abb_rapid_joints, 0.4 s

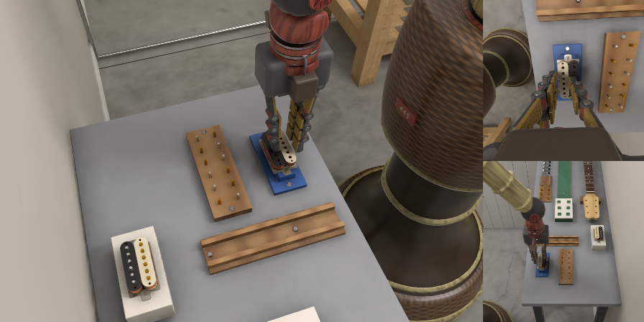R joints -6 9 34 106 0 31 -79, 498 49 61, 0 0 -100, 100 -10 0, 21. Torso joints 247. Camera 751 464 644, -24 -55 -80, -92 40 0
MoveAbsJ [-5.9,8.9,34.4,105.6,-0.1,31.1,-78.5], vmax, fine, tool0;
g_MoveTo 20.9;
Set_torso [246.5];

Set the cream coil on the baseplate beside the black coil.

MoveAbsJ [-6.8,9.3,32.1,103.3,-0.2,35.4,-74.9], vmax, fine, tool0;
g_MoveTo 13.1;
